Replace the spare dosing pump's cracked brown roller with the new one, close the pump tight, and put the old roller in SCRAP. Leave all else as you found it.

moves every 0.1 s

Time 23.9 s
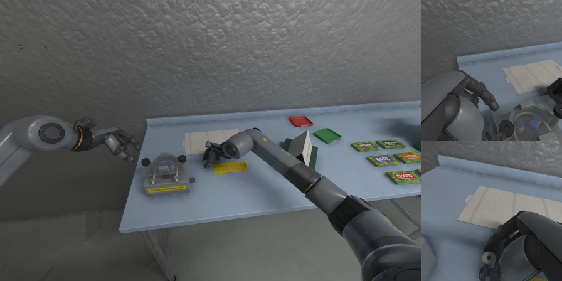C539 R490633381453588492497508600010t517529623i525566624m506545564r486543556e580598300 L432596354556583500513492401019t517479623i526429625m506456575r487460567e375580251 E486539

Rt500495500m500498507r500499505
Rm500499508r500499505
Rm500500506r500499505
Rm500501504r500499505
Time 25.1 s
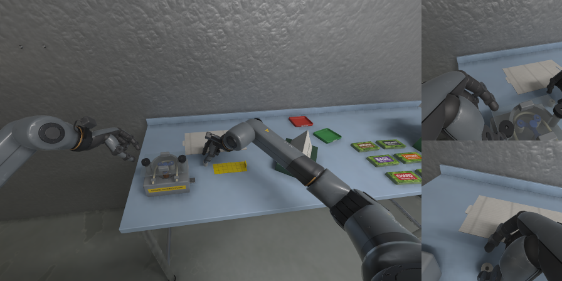C539 R490621381453588492498508600016t517524623i526569624m506544575r487540567e581595302 L432596354556583500513492401019t517479623i526429625m506456575r487460567e375580251 E486539

R499447498500501500500e499486511
R496448494500502501500
R490455484500505502500
R484464472500508504500
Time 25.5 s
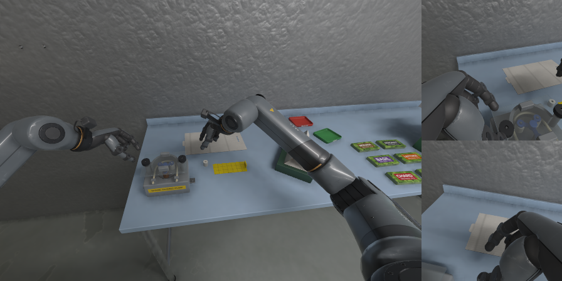C539 R487600376451587495503507600019t517522623i526571624m506544575r487540567e581589307 L432596354556583500513492401019t517479623i526429625m506456575r487460567e375580251 E486539

R479478461500510505500
R477489457500511505500e493510498
R480497465500509505500e491511498
R486499477500506504500
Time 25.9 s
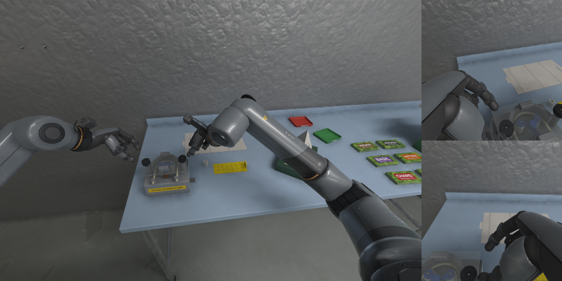C539 R479596361445583503516508598019t517522623i526571624m506544575r487540567e579591307 L432596354556583500513492401019t517479623i526429625m506456575r487460567e375580252 E486539

R493500488
R498501496499501500500
hold
hold
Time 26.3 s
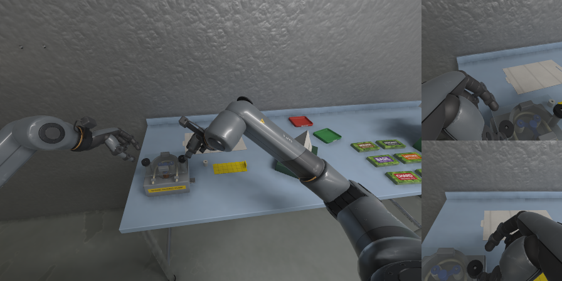C539 R477596358444583504519508598019t517522623i526571624m506544575r487540567e578592306 L432596354556583500513492401019t517479623i526429625m506456575r487460567e375580251 E486539

R496505500 L503508501
R493511501 L506516503
R491515501 L508521504
R490517500500501500500t500502500i500499500 L509522504t500497500i500501500
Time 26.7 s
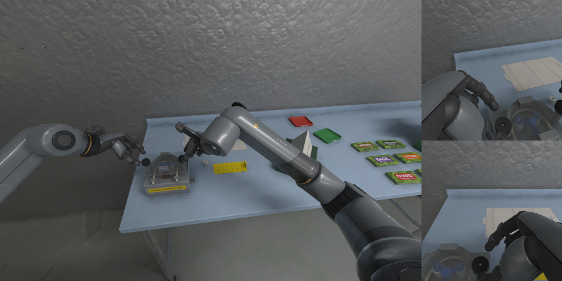C539 R474601358444583504519509598019t517522623i526571624m506544575r487540567e576593306 L434603356556583500513492401019t517479623i526429625m506456575r487460567e377583252 E486539

R492515500t500504500i500497500 L508519502t500495500i500504500
R495511500 L506514500
R498506500t500504500i500497500 L503507500t500496500i500504500
Rt500503500i500497500 Lt500501500i500504500
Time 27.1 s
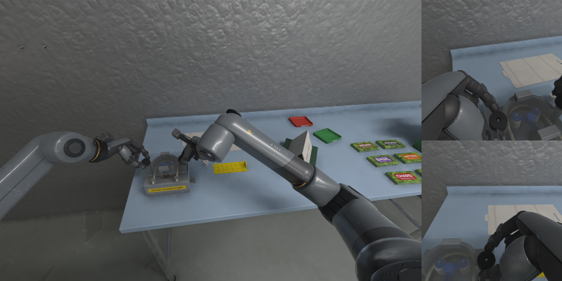C539 R472605359444583504520508598013t517526623i525567624m506544575r487540567e575595306 L436608356556583501513492401013t517474623i525434625m506456575r487460567e378585252 E486539

R500501500t500503500i500497500 Lt500501500i500499500
Rt500503500i500499500 Lt501491498i500508498m500500499r500500499
Rt501513497i499487496m500500499r500500499 L501501500t502475492i498523491m500500497r500500497
Rt503529489i498473488m500500497r500500497 Lt505461483i497535481
R500501500500499500500t505539481i497463479 L500501500500499500500t505461482i497535480m500500497r500500497
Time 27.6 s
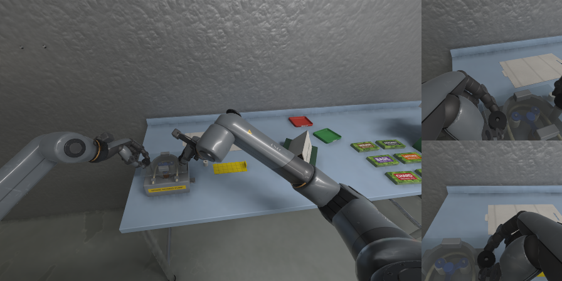C539 R472605359444582504520509598010t517528623i525565624m506544574r487540566e575595306 L437608356556583500513492401009t516472623i525437624m506456573r487460565e378585252 E486539

R500501501500493500500t505537482i497464481m500500497r500500497e503501497 L500501500500493500500i497536480m500500497r500500497
R501501503500486500500t506536483i497463480m500500497r500500497 L499501499500487500500t506464484i497535481m500500497r500500497
R501501504501484500500m500500497r500500497 L499502499501484500500t507467486i497532484m500500497r500500497e497500493
R501502504501484500500t507531486i497466483m500500497r500500497 L499502499501483501500t508472489i498529486m500500497r500500497
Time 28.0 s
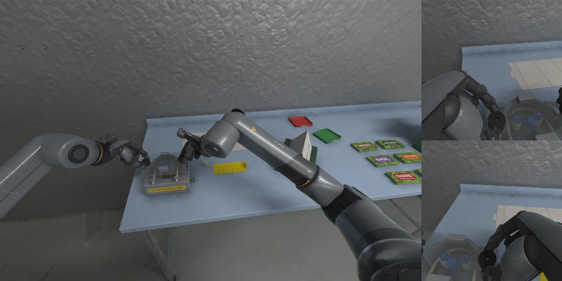C539 R471605359444582495504509600006t515532622i525565624m506544570r487540562e577594306 L437607356556582509528491404007t513470622i525437624m506456569r487460561e376584251 E486539

R501502504500483500500t506528489i497470486m500500497r500500497 L499503499500482501500t508476492i498525489m500500497
R501502504500483500500t506524491i498473488m500500497 L499502500500483500500t507480494i498522491m500500497r500499497
R500502504501484500500t505521493i498476491m500500497r500501497 L499502500501483500500t506482495i499519493m500500497
R500502504501485500500t504515495i499482494r500501499 L500502500501484500500t504487497i499513496r500499499
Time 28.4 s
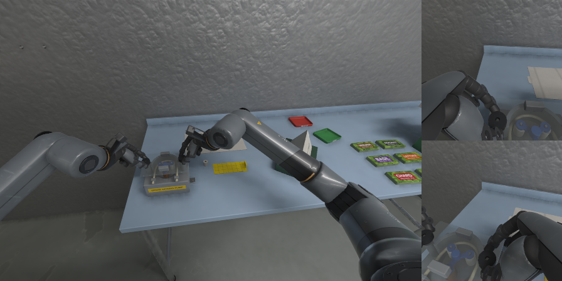C539 R471604359447582481479509597007t516531622i525565624m506544566r487541559e578593306 L437607355552582523551491414009t516472623i525437624m506456566r487459557e376584250 E486539

R500501503501490500500t501506499i500494499m500500501r500500501 L500501500500490500500t501494499i500504499m500500501r500501501
Rt499500500i500501500 Lt499499499i500499500
Rt499500500i500501500 Lt499500499i500498500
Rt499500499i500502499 Lt499500499i500498500
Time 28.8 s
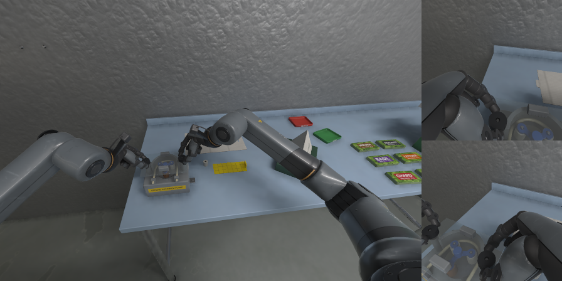C539 R471604359448583477471508595010t516529623i525567625m506544567r487541559e578592306 L437607355550582527558491419012t515474623i525435625m506456566r487460558e376584250 E486539

Rt499499499i500502499 Lt499501500i500497500
Rt499498499i500503500 Lt499502500i500496500
Li500498500
Ri500500501 L499501501
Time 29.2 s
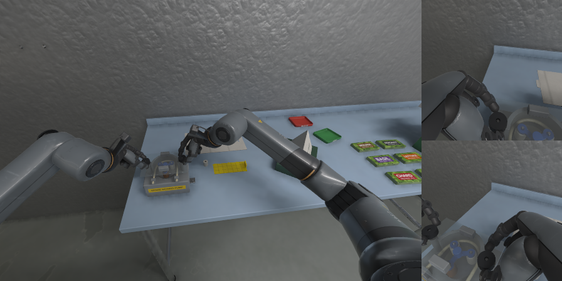C539 R471604359448583477471508595014t516527622i526570625m506544567r487541560e578592306 L437607355550582527558491419015t515476623i525432625m506456567r487460558e376584250 E486539

R503501499500504500500t499499500i500498500 L498501502500505500500t500501500
R505501497500508500500e504504495 L496501504500510500500
R503500492500510500500 L496501508500511500500t499500499
R498500487500511500500 L500501513500511500500
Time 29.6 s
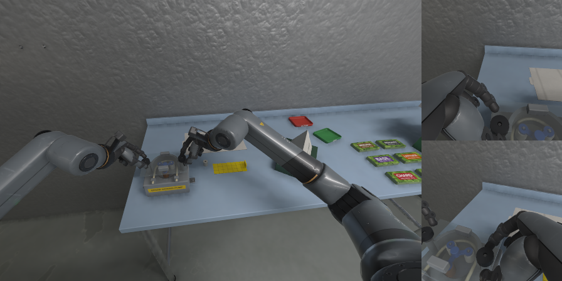C539 R473604358446582484483508598015t515527622i526572625m506544567r487541560e580593305 L436607357553582520547491412021t515482623i525432625m506456567r487460558e376583250 E486539

R488500483500511500500t499499500i500496499 L510501517500511500500t498496499
R479501485500510500500i499492499 L519501514501510500500t500491499
R479501509499506500500i499487498 L519501491t503486499
R488500533i499489498e480497512 L512501469t503486499e493502479
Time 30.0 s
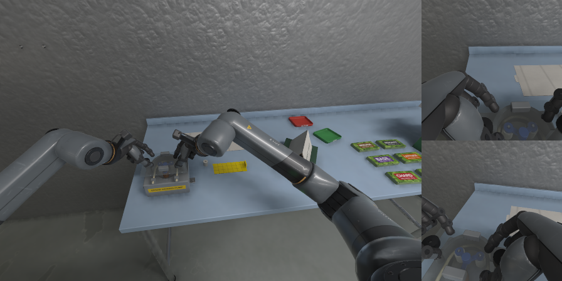C539 R466604358444582490495509600013t515526622i525566624m506544567r487541560e575594307 L442607356555582514537491407015t515475622i525432625m506456567r487460558e378584254 E486539

R505500526t500501501i500498500 L496501475t501492499
R521500507i500502500 L480501491
R529500508t499505500 L473501493t499500500
R529500511t496510498i500502500 L473501491499500501500t500504501i499509498
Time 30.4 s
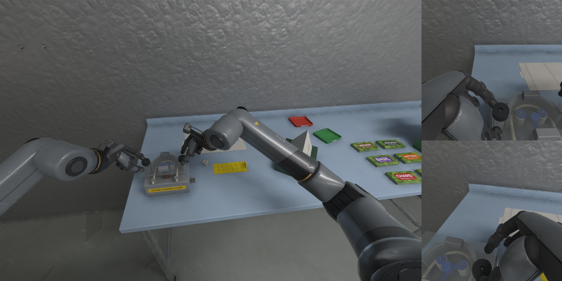C539 R473605364444582490495509599024t516515624i525567624m506544567r487541560e577593306 L434608351555582515537492407013t515470621i526426626m506456567r487460558e374583245 E486539

R523499491t497517497e520501487 L481501512t502501501i499510498m500500508r500500508
R512500468t499513497e519504484 L489500535t502495500i499510498m500500505r500500505
R494500475t501499500i500501501m500500504r500500503e503503495 L507499527t501504502i500498501m500500506r500500507
R479500491t502494502i500502501m500500505r500500505e485502508 L522499509m500500503
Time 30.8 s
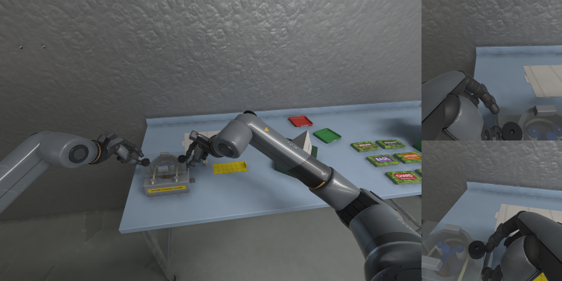C539 R476605356444583491496508600011t515529622i526570625m506544569r487540561e583594301 L432608359554583514537492407007t513469622i525434624m506456573r487460565e376583250 E486539

R472499491500499500500t502493502m500500505r500500505e479503512 L527499505t502509502
R470500488m500500503e478504511 L532501505t507510502
R480501510i499491499e479500512 L533503487t513512503
R496501535e483496512 L532503468t517513504
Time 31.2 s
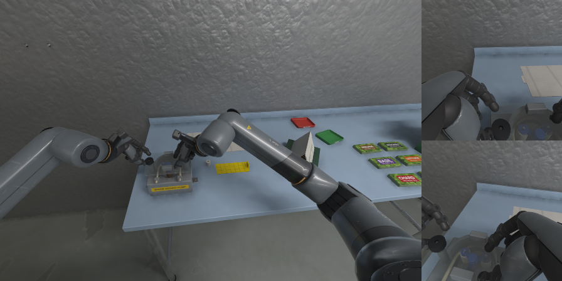C539 R467605359445583490495508600016t516523623i525568625m506544573r487540565e577594307 L440607357554583514536492407007t506467619i526431625m506456575r487460567e380583254 E486539

R516500528500500501500i500499500e500496503 L520503475t519518506
R529500510i500501500e517498492 L494503493500500500500t510509503
R528500507e520498490 L474500493t499499500
R523499509t496510499 L468501491500499500500t495495499i500503499
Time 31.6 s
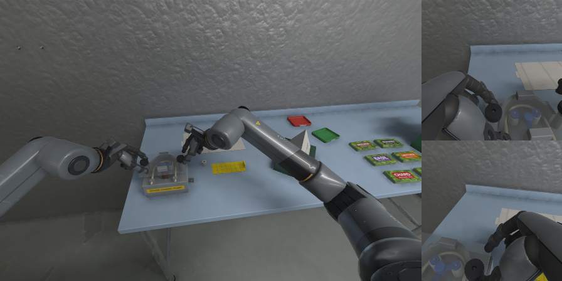C539 R474605364444583491495508600021t516519624i526569625m506544573r487540565e577593306 L435607351554583514536492407025t520481624i526423626m506456575r487460567e374582246 E486539

R515500488t498510499 L473501510i499510498
R507499465500499500500t500503499m500500501r500500501 L484500530499499499500i499509498
R493500473t501500500 L504498525i500502500
R481501492t501498500m500500501r500500501 L522499509i500499501
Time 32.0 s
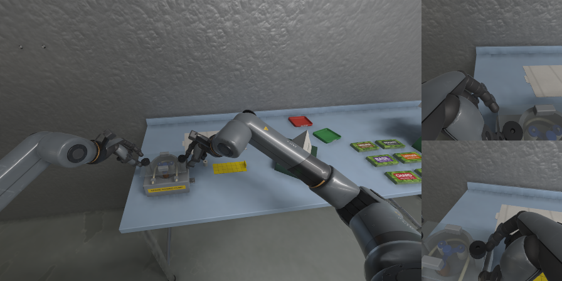C539 R475604356445583491496508600017t516524623i526572625m506544574r487540566e583593302 L432607359554583514537491407017t513478623i525432624m506456575r487460567e375582250 E486539

R472500493i500499500m500500501r500500501e478506510 L528500507i500498501e510506516
R470500489 L531502508t508500501e512509518
R480501510i499490499 L531503488t511499502
R497501536500501501500i500497499 L531504470501500500500t515498503
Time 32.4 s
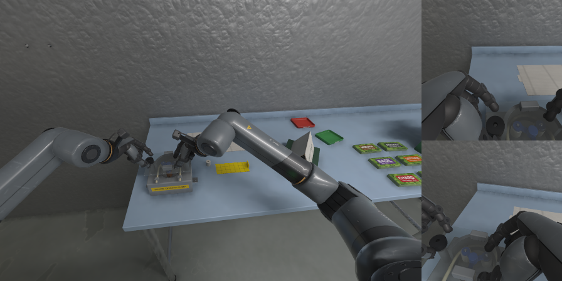C538 R466604359445583491495508600017t516523623i526569625m506544575r487540566e576594308 L443607356555582513535491407018t513478623i526431625m506456575r487460567e379583255 E486539

R516502530 L512504480t515498502
R524500509i500501500 L484500494t505499501
R526498501501500499500e522500488 L467500497t501500500
R526499501t497510499e519500488 L466501498t497500499
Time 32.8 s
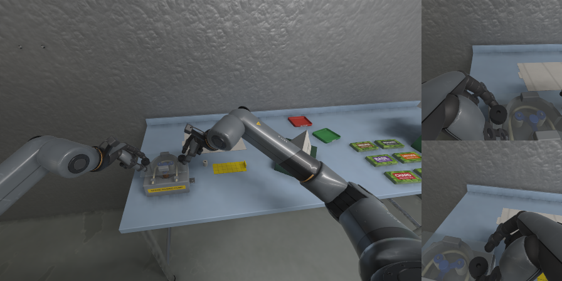C539 R475604363444583491495508600021t517519624i526569625m506544575r487540566e579593306 L435608352555583514536492407018t520476624i526428626m506456575r487460567e375582247 E486539

R517500502t499510499 L480500498500499500500t497501499
Rt500503500 L493500499t497501499
R499500499500499500500 Lt498501500
Rt500498500 L499500500t499500500
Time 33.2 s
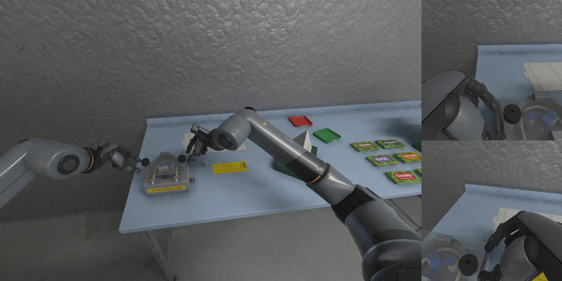C539 R477604362444583490495508600016t516524623i526569625m506544575r487540566e581593304 L431608352555583515537492407017t517477623i526430625m506456575r487460567e373581244 E486539

R500500500
R502500500 L502499501
hold
R502500492 L499500508
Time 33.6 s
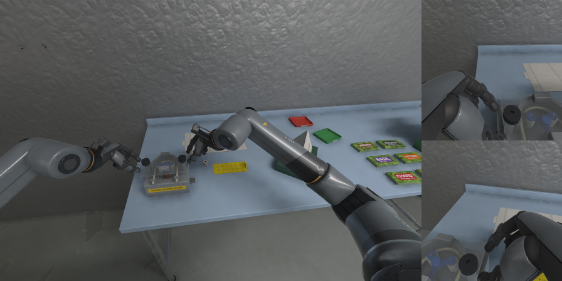C539 R477605362444583490494508600017t516523623i526569625m506544575r487540566e581593304 L431608352554583515537492407017t517477623i526430625m506456575r487460567e373581244 E486539

R504499478 L496501523500501500500
R499499477 L503500524
R486500490 L517499511
R475500495 L525500503
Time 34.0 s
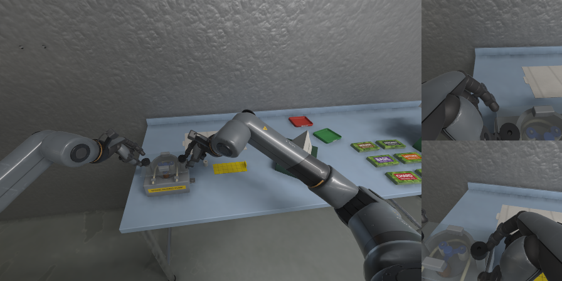C539 R475604356445583491496508600020t516523623i526574625m506544575r487540566e583593303 L433607360554583514536492407016t509476622i526430625m506456575r487460567e376582251 E486539

R470500488e477506510 L530501508500499499500e511507518
R475501497i499491499 L531502499e508508511
R488501527i499492499 L533504475t518501503e498506490
R506501536500501501500i500498500 L525505471500500500500t521501504
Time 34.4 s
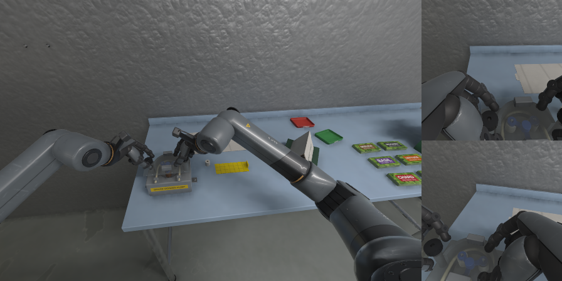C538 R467604359445583491495508600017t516523623i526569625m506544575r487540566e575594309 L443607356555582513535491407017t511477623i526430625m506456575r487460567e379583254 E486539

R522501519i500501500 L497503488t510500501
R524499506t500501500 L475500493t499500500
R522498511500500499500t497509499 L468500487
R520499502500499500500t498512499 L473501498500499500500t496500500
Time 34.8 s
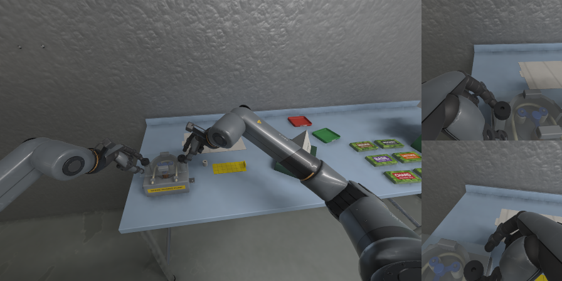C539 R475604364445583490495508600022t516518624i526570625m506544575r487540566e579592306 L433608350555583514536492407019t518477624i526426626m506456575r487460567e374581245 E486539

R516500475t500512499e519503485 L482500524i499508499
R504500468t501505499e511505488 L497499532
R487500484t501499500e492504502 L516499516i500500499
R476500495 L525500506i500499500
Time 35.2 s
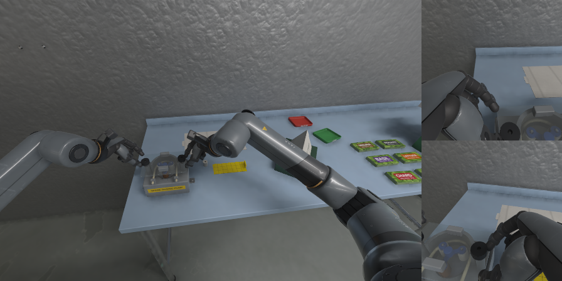C539 R474604356444583492496508600018t517525623i526575625m506544575r487540566e582593303 L433607359554583514537492407017t510477623i525431625m506456575r487460567e376582251 E486539

R470500488 L531501510t505499500
R474501498i499491499 L532503500
R488501528500500500500i499492499 L533505475t517498502
R507501536t500499500i500498500 L524505472t520497502e494505480
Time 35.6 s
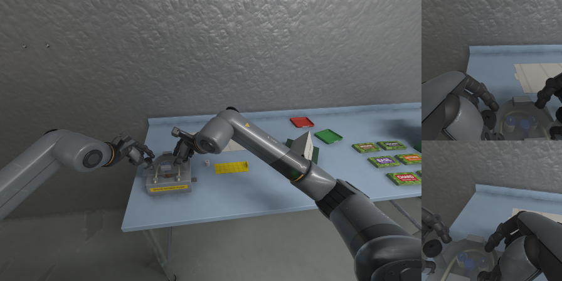C539 R466604359445583491495508600016t517524623i526569624m506544575r487540566e575593309 L443607356555583513535491407019t514478623i526430625m506456575r487460567e378582254 E486539

R522501519 L495501488
R523500506i500502501e517501490 L474500493t501499500
R524498511t495509499i500501500e516500491 L469500488t496500500
R523499502t497512499 L475501499t495501500i500506499
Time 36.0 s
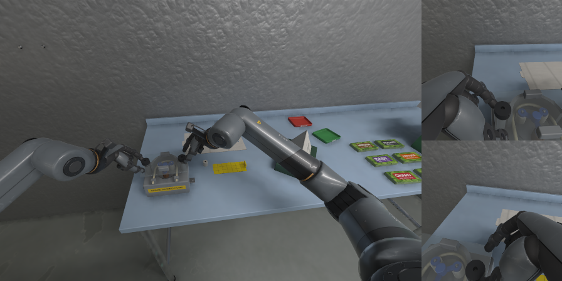C539 R475604364445583491495508600023t516518624i526569625m506544575r487540566e579593306 L433608350555583514537492407018t519476624i526426626m506456575r487460567e374581245 E486539

R518500476t499513499 L483500525i499508499
R503500468t500505499 L496500532i500503499
R485501485t501499500 L514499516i500501500
R475500494 L524500505i500499500
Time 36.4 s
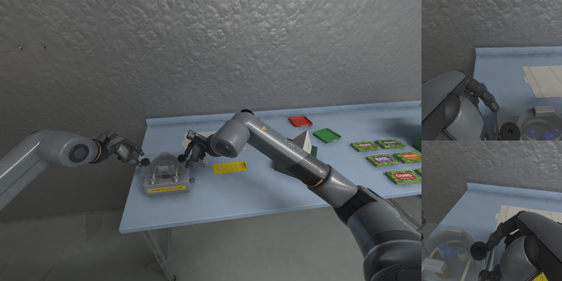C539 R475604356445583492496507600016t516526623i526572625m506544575r487540566e582593303 L432607359554583514537492407017t513477623i525432625m506456575r487460567e375581251 E486539

R470500488e478506510 L530501509
R476501498i499491499e478505509 L532502500
R488500527i499493499e480499512 L533504476t516499502
R507501536i500499500 L525504472t519499502
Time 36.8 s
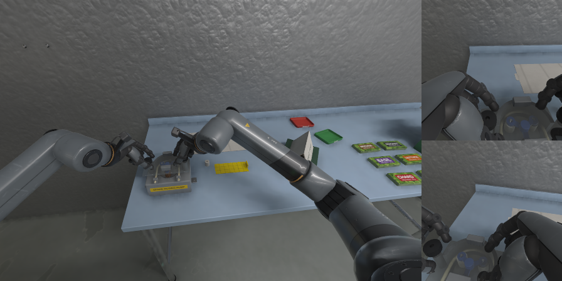C539 R466604361445583491495508600016t517523623i525568624m506544575r487540566e573593308 L443607354555583513536492407018t517478624i526430625m506456575r487460567e377582253 E486539

R521501519 L496501488t508498501
R523499506 L474500493t500499500
R523499511 L467500487t496500500
R523499502500500500500t497512499 L473501499i499506499
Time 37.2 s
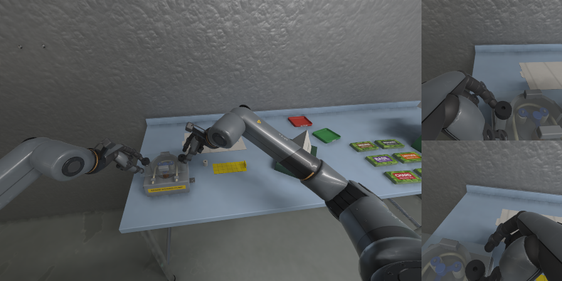C539 R475604364445583491495508600023t516517624i526569625m506544575r487540566e579592306 L433607350554583514537492407019t518477624i526427625m506456575r487460567e373580245 E486539

R518500476t499513498e520503484 L484500526i499508499e506505514
R504501469t500506499 L498499533i500502500
R486501485t501500500 L515500516
R475499494t501497501 L524500505
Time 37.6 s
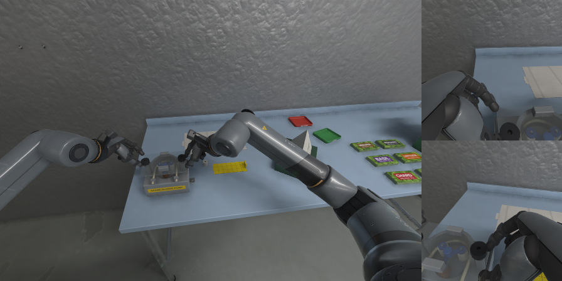C539 R476604356445583491496508600015t516526623i526571625m506544575r487540566e582593303 L432607359554583514537492407018t512478623i526431625m506456575r487460567e375581251 E486539

R470499488 L530501509
R474501498i499491499 L532503500t510500501
R488501527e479500511 L533504476t514498502
R507501536i500499500 L523504473t516496502
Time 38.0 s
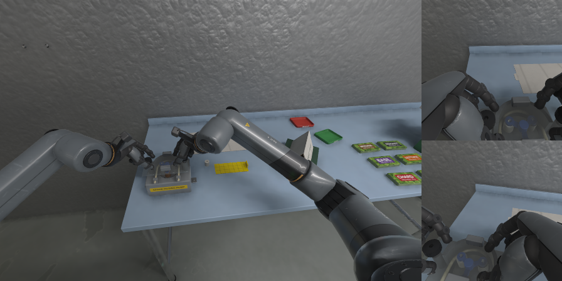C539 R466604359445583491495508600017t517523624i526569625m506544575r487540566e574593309 L443607356555583513536491407019t514479623i526431625m506456575r487460567e378582254 E486539

R521501519500501501500 L494501488t506498501
R524499502501501500500 L472500496t501500500
R526499500t496510498 L465500497t498501500
R520500502500499500500t498510498 L473501498
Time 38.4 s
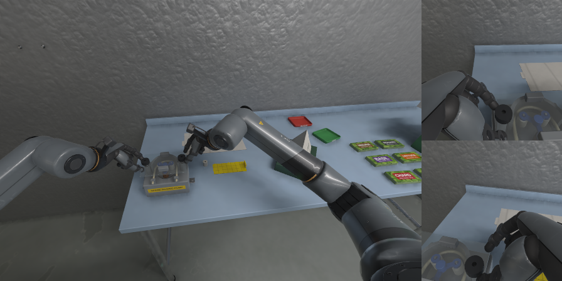C539 R476604362444583491495508600018t517522624i526569625m506544575r487540566e580592305 L433607352554583514537492407018t518477624i526429625m506456575r487460567e374580246 E486539

R510501501t499505499 L488500499
Rt500501500 L496500500
Rt501499501
L500499500
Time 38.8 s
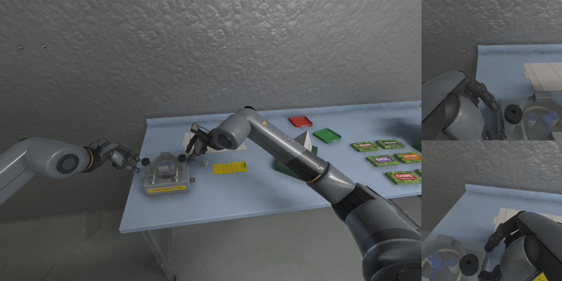C539 R477604362444583490495508600016t516524623i526569625m506544575r487540566e581592304 L430607352554583514537492407017t517477624i526430625m506456575r487460567e373579244 E486539

R501500500 L502500500
Rt500499500 L502500503
L499500516500501500500e506507513
L497500527
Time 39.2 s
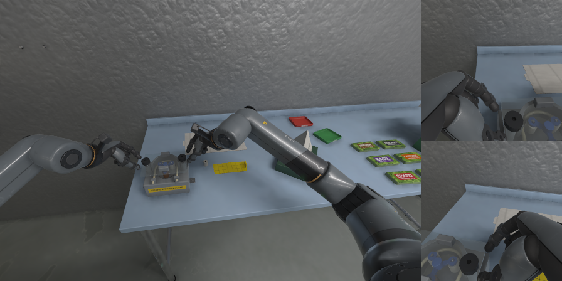C539 R477604363444583490495508600017t517523624i526569625m506544575r487540566e581592304 L430607357555583514536492407017t517477624i526431625m506456575r487460567e374580247 E486539

R501500501 L509501519
L522500505
L528499504t502500500
L533501506t507502501
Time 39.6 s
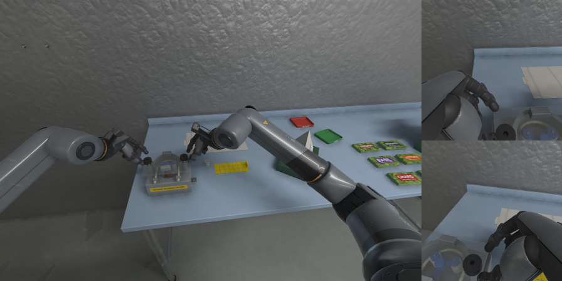C538 R478604363445583491495508600017t516523624i526569625m506544575r487540566e583592305 L437607361554583514536492407014t504474621i526431625m506456575r487460567e378581255 E486539

R505501502 L533502488500499499500t510503502
L531504469t515504503
R508500501500501501500 L513504476t517504503
R503499499 L484500491t509501501
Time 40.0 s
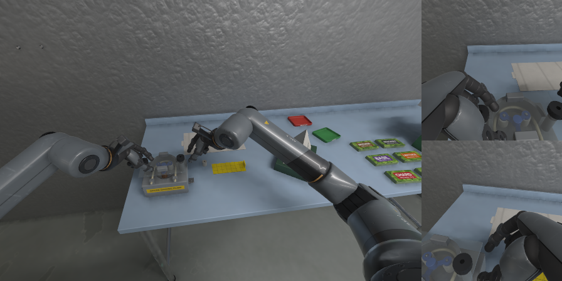C539 R478604363444582491496508600018t516523624i526569625m506544575r487540566e581592304 L440607352554583514536492407018t519478624i526431625m506456575r487460567e374581250 E486539

R494499499 L468501491t501500500e492497478
R491500499500499499500 L467501490t497499500
R495500499 L474501509
R499499498 L488498531i500505499
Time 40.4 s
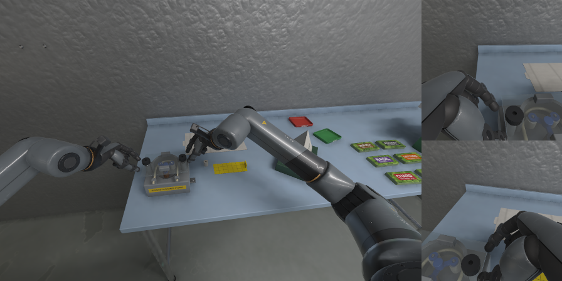C539 R477604363445583491495508600018t516523624i526569625m506544575r487540566e582592305 L430607355555582514537492407018t517477624i526430625m506456575r487460567e373580245 E486539

R502500501 L509499527i500501500
R504501502 L525501511
L528500506i500499500
R502499499 L533501506
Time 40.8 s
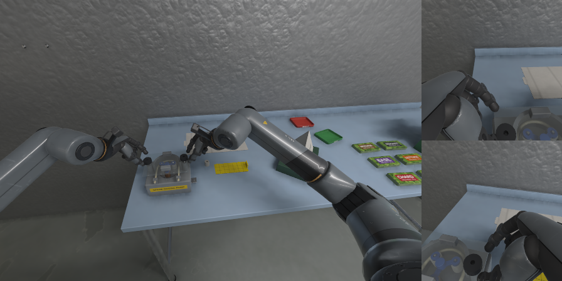C538 R478604363445583491495508600018t516523624i526569625m506544575r487540566e583592305 L437607361554583514536492407016t505476622i526431625m506456575r487460567e378581255 E486539

R505501502 L534503489
R508502505499501501500 L531505471t515500502e495504484
R508501503 L508503479t514497501e493502481
R501499499 L481499490t504499500
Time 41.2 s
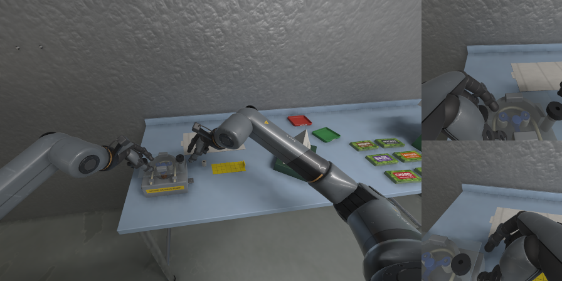C539 R478604363444582490496509600018t516523624i526569625m506544575r487540566e580591304 L441607352554583514536492407017t519477624i526430625m506456575r487460567e374581249 E486539

R492499497501499499500 L466500490t499500500
R491500499 L467501490
R496500499500499500500 L476501510i499508499
L490499532
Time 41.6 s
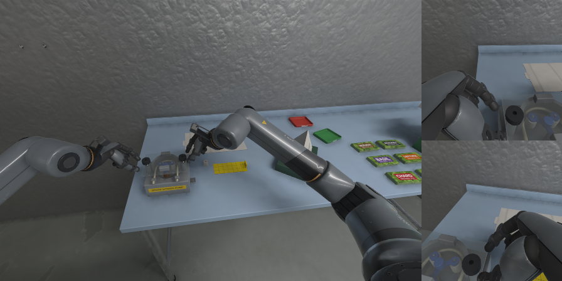C539 R477604362445583490494508600018t516523624i526569625m506544575r487540566e582592305 L430607355555582514537492407017t517477624i526430625m506456575r487460567e373579245 E486539

R503500501 L509499527i500501500
R504501503500501500500 L524501511
L528499506
L532501506t507500501
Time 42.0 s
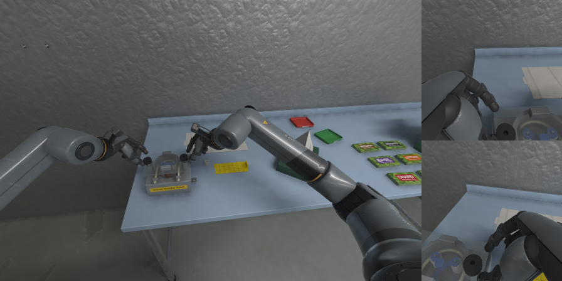C538 R478604363445583491495508600018t516523624i526569625m506544575r487540566e584591305 L437606361554583514536492407016t505476622i526431625m506456575r487460567e378580255 E486539

R505501502 L534503489e504507502
R508502504 L531504471t515500502e496505484
R508501503e500504497 L507503479t513497501
R500499499e499504498 L480500492t503499500
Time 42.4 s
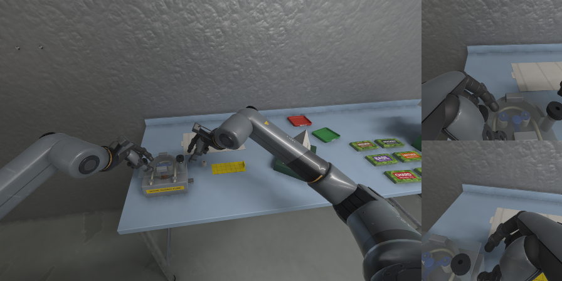C539 R478604363444582490495508600018t516523624i526569625m506544575r487540566e580592303 L440607352554583514536492407017t519477624i526431625m506456575r487460567e374581249 E486539

R492499497 L465500497t499500500
R492500499 L465500498
R497500500 L479500497t498500500
hold
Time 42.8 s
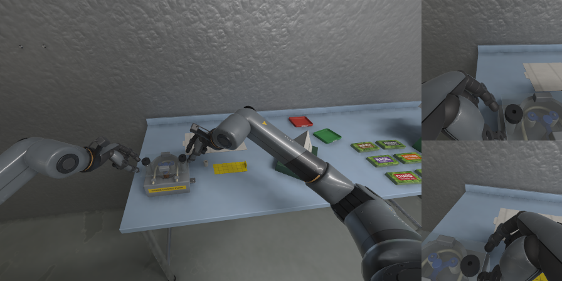C539 R477604363445583491495508600018t516523624i526569625m506544575r487540566e581592304 L431607352555582514537492407017t517477624i526430625m506456575r487460567e373579244 E486539

L502499500
R502501500 L503500502
hold
R501500497 L499500503
